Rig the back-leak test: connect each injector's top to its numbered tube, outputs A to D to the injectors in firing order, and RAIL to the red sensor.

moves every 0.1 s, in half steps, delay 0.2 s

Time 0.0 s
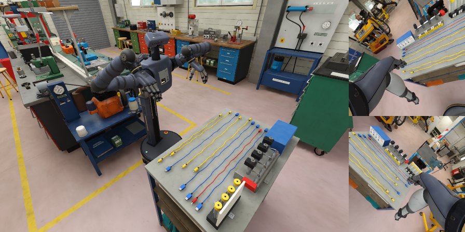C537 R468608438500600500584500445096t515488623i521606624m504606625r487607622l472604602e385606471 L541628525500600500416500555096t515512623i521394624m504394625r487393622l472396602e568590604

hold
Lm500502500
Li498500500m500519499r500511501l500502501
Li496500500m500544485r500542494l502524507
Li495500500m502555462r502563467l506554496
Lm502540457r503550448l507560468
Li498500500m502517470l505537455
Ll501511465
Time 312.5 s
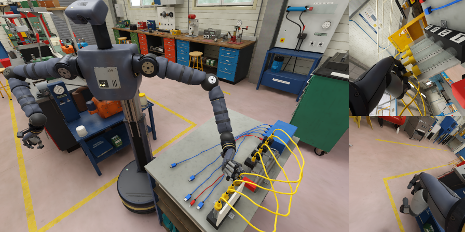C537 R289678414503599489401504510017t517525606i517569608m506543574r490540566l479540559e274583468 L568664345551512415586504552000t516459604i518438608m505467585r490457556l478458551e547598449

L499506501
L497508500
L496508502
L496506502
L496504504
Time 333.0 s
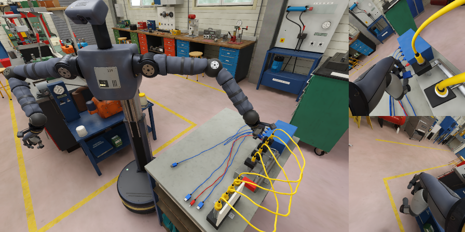C537 R289678414503599489401504510017t517525606i517569608m506543574r490540566l479540559e274583468 L619677419507599492425500434002t514463605i518437606m506455563r490457556l478458551e551580451

L487500515i508533476
L488498516500504500500
L491498513501504501500
L495500509
L497500503500502500500
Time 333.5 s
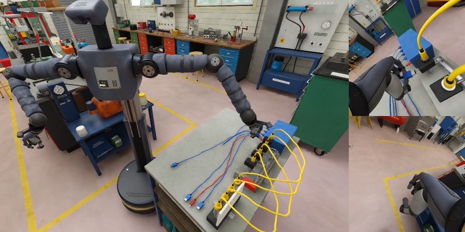C537 R289678414503599489401504510017t517525606i517569608m506543574r490540566l479540559e274583468 L616676423507599492422500437002t515463605i518437606m506455563r490457556l478458551e551573450

hold
hold
hold
L501502499500494500500
L504502496500486500500
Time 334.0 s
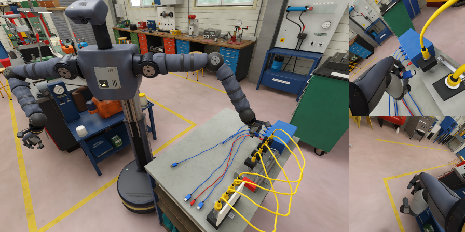C537 R289678414503599489401504510017t517525606i517569608m506543574r490540566l479540559e274583468 L616676423507599492421500438002t515463605i518437606m506455563r490457556l478458551e550572449

L506502490500478500500
L509504487499474499500
L508504488499476499500t508473479
L505502494500482500500
hold
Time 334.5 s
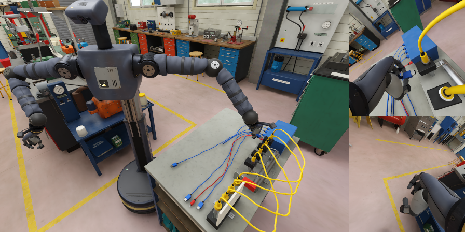C537 R289678414503599489401504510017t517525606i517569608m506543574r490540566l479540559e274583468 L618677421509599492435500424002t515463605i518437606m506455563r490457556l478458551e550582451

hold
hold
L501498499499500499500
L504498496
L508498491
L508500488
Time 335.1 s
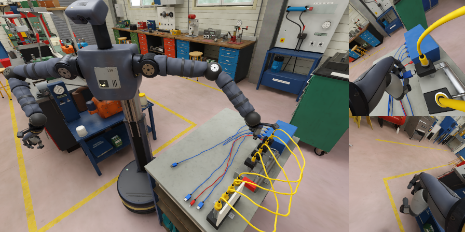C537 R289678414503599489401504510017t517525606i517569608m506543574r490540566l479540559e274583468 L618677420509599492438500422002t516463605i518437606m506455563r490457556l478458551e550584451

L506500490
L505500491
hold
hold
L505500494
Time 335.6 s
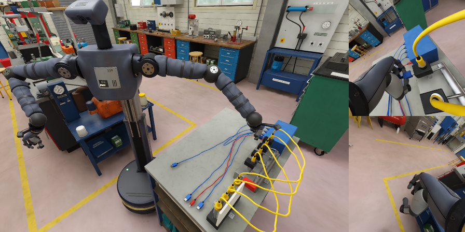C537 R289678414503599489401504510017t517525606i517569608m506543574r490540566l479540559e274583468 L619677419509599493438500422002t515463605i518437606m506455563r490457556l478458551e550588450

hold
Lt508473479m500502501
Lm500504507
Lm500504507
Lm500504508
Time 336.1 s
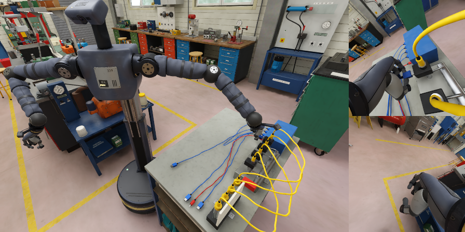C537 R289678414503599489401504510017t517525606i517569608m506543574r490540566l479540559e274583468 L619677419509599492438500422002t515463605i518437606m506456563r490457556l478458551e550588450

Lm500504507
Lm500504507
Lm500504507
hold
hold
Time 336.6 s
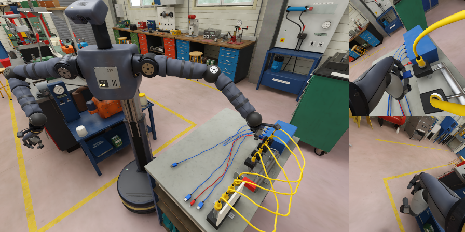C537 R289678414503599489401504510017t517525606i517569608m506543574r490540566l479540559e274583468 L619677419509599492438500422000t516463605i518437606m506463575r490457556l478458551e550588450

Lm499502508
Lm499501509
Lm499500510
Lm500497512
Lm500495512
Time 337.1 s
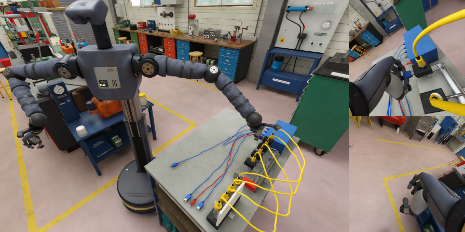C537 R289678414503599489401504510017t517525606i517569608m506543574r490540566l479540559e274583468 L619677419509599492438500422000t516463605i518437607m505468582r490457556l478458551e550588450

L507500493m500494511
L511500488
L513498485
L513498485
L513498485
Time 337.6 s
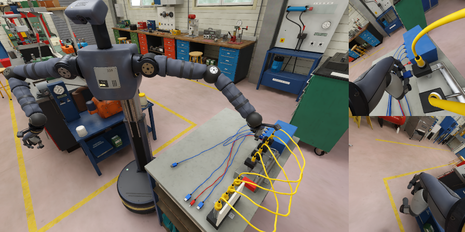C537 R289678414503599489401504510017t517525606i517569608m506543574r490540566l479540559e274583468 L620677418509599492438500422000t516463606i518436608m505469586r490457556l478458551e549589450

hold
L511500488
hold
hold
L513500485
L517500481
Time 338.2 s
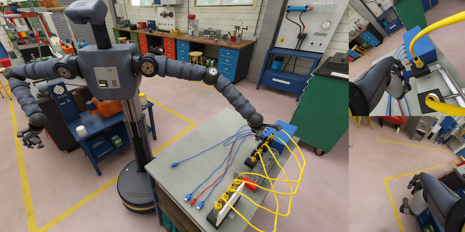C537 R288678414503599489401504510017t517525606i517569608m506543574r490540566l479540559e274583468 L620677418509599493438500422000t516463606i518436608m505469586r490457556l478458551e549591449

L518498476
L521498473m501497497
L518500476m502496494
Lm502496494
L516500476m501498499
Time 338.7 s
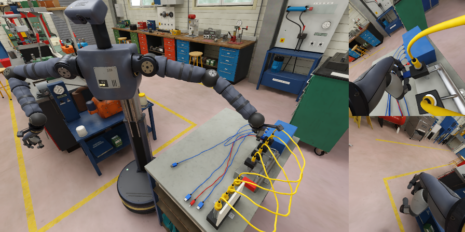C537 R288679415503599488401504510017t517525606i517569608m506543574r490540566l479540559e274583468 L621677417509599493438500422000t515462606i517436609m506466582r490457556l478458551e548594448

R505498494 Lm500501505
Lm498503507
hold
L508500485m499501507
L500500497500500500500m500500510
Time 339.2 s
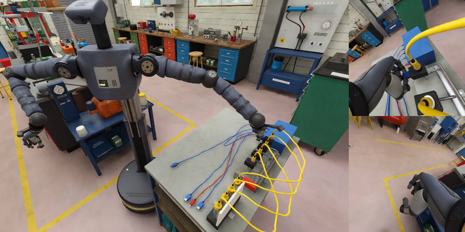C537 R288678415503599488401504510017t517525606i517569608m506543574r490540566l479540559e274582468 L622677416509599493438500421000t513462606i517436609m506467580r490457556l478458551e548594447

R505500491 L497500503m500498511
R502500494 Lm500495513
Lm500492513
R501500499 L499500499m500490513
L501500499
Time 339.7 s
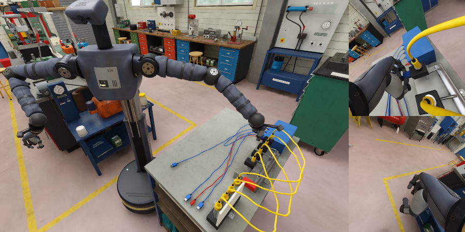C537 R289678414503599489401504510017t517525606i517569608m506543574r490540566l479540559e274583468 L621677417509599493438500422000t516462606i518436609m505470584r490457556l478458551e549590449

L501500499500498500500t506475479i507534475m500499499
Lt503487492i503519491
Lt500501500i500501500m500500501
Lt500501500i499498500
L500500497t500502500i499496500
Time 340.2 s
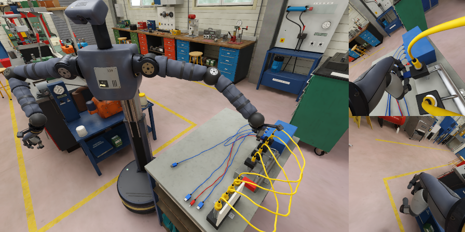C537 R289678414503599489401504510017t517525606i517569608m506543574r490540566l479540559e274583468 L621677417509599492438500421000t516464606i518437609m505468585r490457556l478458551e549590449

R499500501 Lt501502499i500496499
L500502497t500510500i499493499m500497498r500501502l500501502
Lt501510500i500496499m501493490r500503504l500501503
Lt501507500i500500499m501490489r500502506l501502506
Lm501493495r500501503l500501504
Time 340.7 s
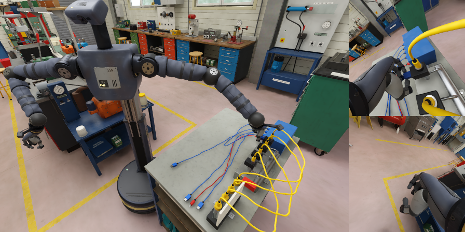C537 R289678414503599489401504510017t517525606i517569608m506543574r490540566l479540559e274582468 L621676417509599492438500421009t516471606i517429608m505466584r490458557l478459552e549590449

Lm500496498r500500502l500500502
L499494501r500500502l500500502
L497488503500502500500
L493482505500506500500r500500502
L488474505500510500500r500500502l500500501
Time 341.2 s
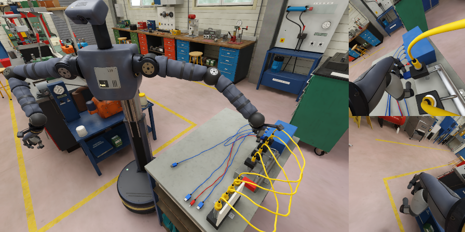C537 R289678414503599489401504510017t517525606i517569608m506543574r490540566l479540559e274582468 L621676417509599492438500421017t517475606i518431608m506457575r490460563l478460557e549590449

L474472499500516500500r500500502
L455476490500522500500r500500502l501500501
L435490477500528500500
L420502467501532501500
L411512456501538501500l500501501
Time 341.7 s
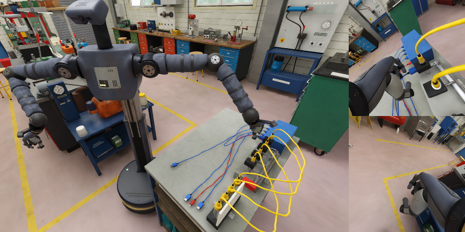C537 R289678414503599489401504510017t517525606i517569608m506543574r490540566l479540559e274582468 L611670415509599491425500433017t517475606i518431608m506457575r490460566l479460559e550569449

L406518449500540500500
L402522448500542500500
L400522447500542500500
L400522447500542500500
L402520445499542501500
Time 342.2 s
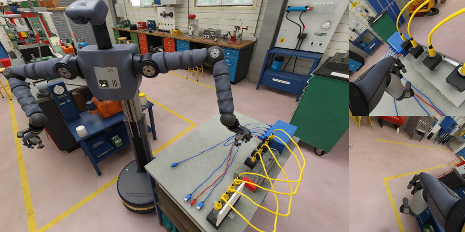C537 R289678414503599489401504510017t517525606i517569608m506543574r490540566l479540559e274582468 L586675402505599490406501465017t517475606i518431608m506457575r490460566l479461560e550565448

L402520445500540503500
L404522442500540500500
L407522439500542500500
L410522436500542500500
L411522435500542500500
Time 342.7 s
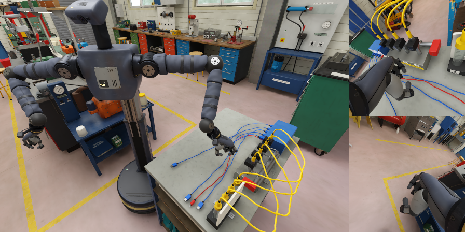C537 R289678414503599489401504510017t517525606i517569608m506543574r490540566l479540559e274582468 L561680388501599489400501500017t517475606i518431608m506457575r490460566l479461560e551575450

L411522432499542501500
L412520430499542501500
L411522432500542500500
L411524432500540500500
L412524433500540500500
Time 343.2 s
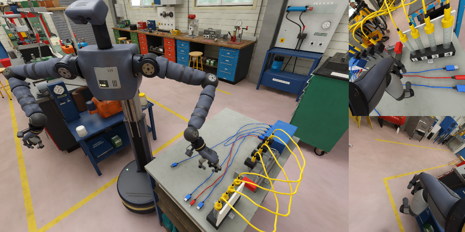C537 R289678414503599489401504510017t517525606i517569608m506543574r490540566l479540559e274582468 L534686368496599490409501542017t517475606i518431608m506457575r490460566l479461560e545603449

L423526440499538499500
L436534449497536500500
L455538463499528501500
L472538478499522501500
L484532488500514500500
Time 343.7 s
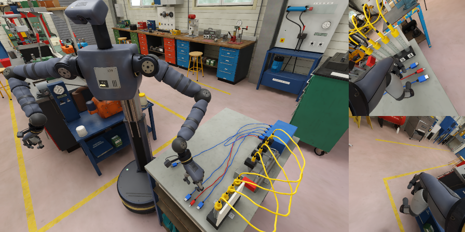C537 R289678414503599489401504510017t517525606i517569608m506543574r490540566l479540559e274582468 L516693354493599492427501568017t517475606i518431608m506457575r490460566l479461560e538617443

L496524496500508500500
L500514500
L501506501
hold
hold
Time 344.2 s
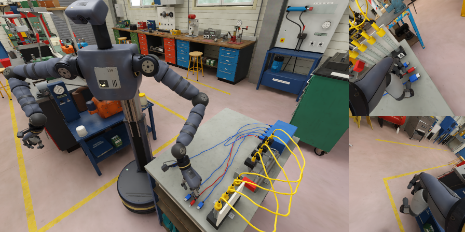C537 R289678414503599489401504510017t517525606i517569608m506543574r490540566l479540559e274582468 L513700352493599492434501575017t517475606i518431608m506457575r490460566l479461560e534622441

L504508504
L510518509
L513528512500498500500
L513534512
L505532507500498500500
L497528500
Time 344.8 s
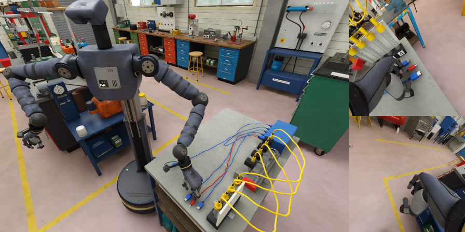C537 R289678414503599489401504510017t517525606i517569608m506543574r490540566l479540559e274582468 L515704353493599492433501574017t517475606i518431608m506457575r490460566l479461560e534623442

L490518491
L485510487
L491506489
L494504495i499500500
L497504497
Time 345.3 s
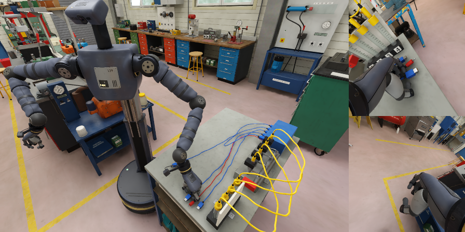C537 R289678414503599489401504510017t517525606i517569608m506543574r490540566l479540559e274582468 L514710353493599492432501574017t517475606i518431607m506457575r490460566l479461560e531627441

Lt500500501i499500501
hold
hold
Lt500498501i500503500
Lt501495500i501505500
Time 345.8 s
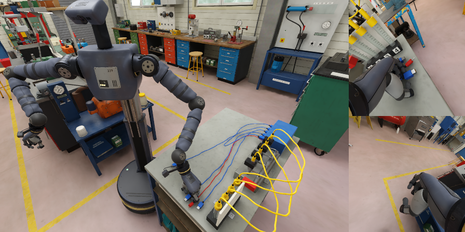C537 R289678414503599489401504510017t517525606i517569608m506543574r490540566l479540559e274582468 L513710352493599492432501574016t517475606i517431608m506457575r490460566l479461560e530627441

Li501505500
Li501505500
Li500505500
Lt500499500i500505500
Lt500498500i501505500
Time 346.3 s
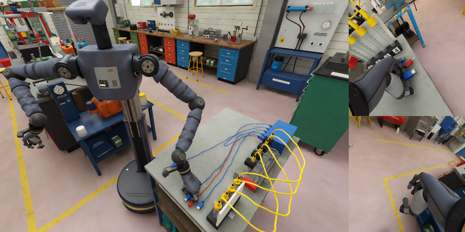C537 R289678414503599489401504510017t517525606i517569608m506543574r490540566l479540559e274582468 L513710352493599492432501574009t518470606i518436608m506457575r490460566l479461560e530627441

Lt500497500i501505500
Lt500498499i500504498
Lt502483492i503516490m500500497r500500498l500499498
Lt504472482i506526480r500500497l501500497
Lt505467476i508530474m500500497r500500497l501500497
